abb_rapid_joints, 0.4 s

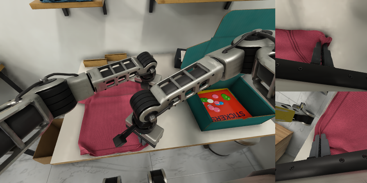R joints 83 23 -111 126 -105 73 -29, 250 -50 801, -8 0 -100, 72 70 -6, 2. L joints 66 -6 -81 62 -127 73 36, 503 -124 797, 26 -18 -95, -54 -84 1, 4. Torso joints 378. Base. Head -8 50. Camera 116 -11 1247, 64 -9 -77, -14 -99 0
T_ROB_R: MoveAbsJ [83.0,22.7,-111.2,125.5,-105.0,73.4,-28.7], vmax, fine, tool0;
T_ROB_R: g_MoveTo 2.3;
T_ROB_L: MoveAbsJ [65.6,-6.4,-81.2,61.5,-126.5,72.8,35.6], vmax, fine, tool0;
T_ROB_L: g_MoveTo 3.8;
Set_torso [378.5];
Set_base [0.0,0.0,0.0];
Set_head [-8.0,50.1];

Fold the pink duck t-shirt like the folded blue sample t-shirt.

T_ROB_R: MoveAbsJ [83.9,22.6,-110.2,126.0,-103.6,74.1,-29.0], vmax, fine, tool0;
T_ROB_R: g_MoveTo 0.0;
T_ROB_L: MoveAbsJ [66.7,-4.3,-79.0,64.6,-124.9,75.2,38.6], vmax, fine, tool0;
T_ROB_L: g_MoveTo 5.7;
Set_base [-0.2,0.0,0.0];
